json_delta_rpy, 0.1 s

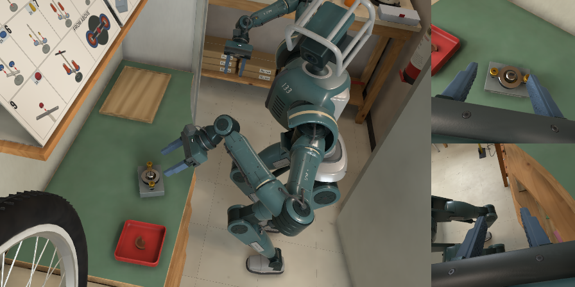R 291 -197 91, 9 81 -57, 99 -10 1, 50. L 466 355 133, 76 22 -62, 27 -96 -1, 73. Base. Camera 361 1105 1009, -2 -70 -72, -99 -8 11

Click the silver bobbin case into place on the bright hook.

{"left": {"position": {"x": -8.4, "y": 3.1, "z": 9.2}, "grip": 0.73}}
